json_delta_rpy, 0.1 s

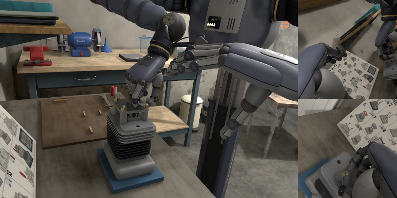R 490 -3 1053, -1 1 -100, 100 -2 -1, 1, tips 19 36 105, 18 60 107, 6 45 63, -10 42 56, -22 42 51. L 594 197 1166, 3 -65 -76, -3 76 -65, 96, tips 15 12 123, 21 -106 124, 4 -107 125, -13 -107 121, -28 -103 103. Base. Camera 895 335 1286, -72 -58 -36, -65 76 7

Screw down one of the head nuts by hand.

{"right": {"position": {"x": 0.3, "y": -0.6, "z": 0.0}, "rotation": {"roll": -0.1, "pitch": 0.1, "yaw": -10.3}, "grip": 0.00}}
